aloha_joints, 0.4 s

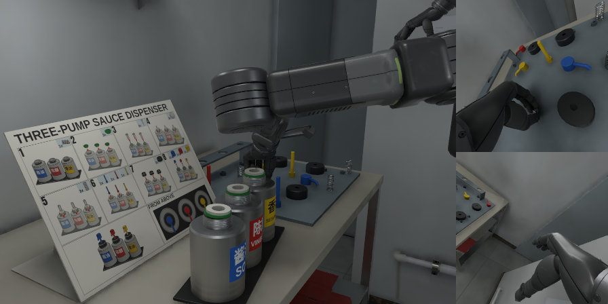R joints -55 145 54 48 138 -65 -31, 630 -316 370, 0 0 -100, 83 56 0, 96, tips 15 -12 123, 21 106 124, 4 106 125, -13 107 122, -28 104 102. L joints 67 69 -88 108 52 -42 39, 468 312 24, 0 0 -100, -97 25 1, 6, tips 15 -35 125, 24 -58 125, 6 -55 125, -9 -40 63, -21 -39 57. Torso joints 328. Base. Camera -482 796 421, 89 -36 -27, -37 -93 0
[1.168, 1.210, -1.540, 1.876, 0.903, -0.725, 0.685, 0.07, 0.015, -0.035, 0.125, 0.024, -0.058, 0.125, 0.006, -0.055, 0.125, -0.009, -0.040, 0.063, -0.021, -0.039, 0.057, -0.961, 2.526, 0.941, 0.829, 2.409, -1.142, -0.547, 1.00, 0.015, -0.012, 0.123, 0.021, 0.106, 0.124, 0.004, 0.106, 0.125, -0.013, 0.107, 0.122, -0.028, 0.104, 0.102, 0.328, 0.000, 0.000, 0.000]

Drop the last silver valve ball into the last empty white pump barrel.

[1.234, 1.357, -1.493, 2.019, 1.024, -0.796, 0.606, 0.00, 0.016, -0.041, 0.123, 0.023, -0.055, 0.125, 0.006, -0.052, 0.124, -0.010, -0.041, 0.061, -0.021, -0.039, 0.056, -0.958, 2.523, 0.940, 0.835, 2.408, -1.141, -0.545, 1.00, 0.015, -0.012, 0.123, 0.021, 0.106, 0.124, 0.004, 0.106, 0.125, -0.013, 0.107, 0.122, -0.028, 0.104, 0.102, 0.328, 0.000, 0.000, 0.000]
